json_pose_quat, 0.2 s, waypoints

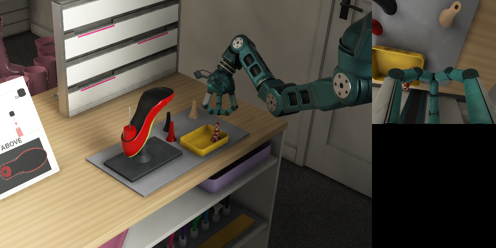R 539 -285 972, 0 0 -100, -59 -81 0, 7, tips 0 -12 136, 10 6 136, -11 6 136. Base. Camera -67 1321 1955, 35 -78 -52, -90 -44 5
{"arm": {"position": [0.539, -0.285, 0.972], "rotation": [0.000, -0.951, 0.310, 0.001], "gripper": 0.007, "thumb": [0.000, -0.012, 0.136], "index": [0.010, 0.006, 0.136], "middle": [-0.011, 0.006, 0.136]}, "base": [0.000, 0.000, 0.000]}

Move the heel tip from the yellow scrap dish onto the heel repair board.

{"arm": {"position": [0.515, -0.317, 0.943], "rotation": [0.000, -0.962, 0.272, 0.001], "gripper": 0.000, "thumb": [0.000, -0.011, 0.135], "index": [0.007, 0.004, 0.133], "middle": [-0.008, 0.004, 0.134]}}
